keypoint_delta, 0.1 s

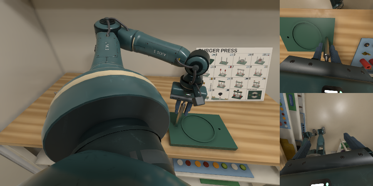R 350 220 -269, 0 100 0, 30 0 -95, 110. L 167 358 319, 0 100 -1, -96 0 29, 25. Base. Head 72 39. Camera 483, 0 64 77, 100 0 0

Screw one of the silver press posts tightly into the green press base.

R500500500 L499500500500500478502500522
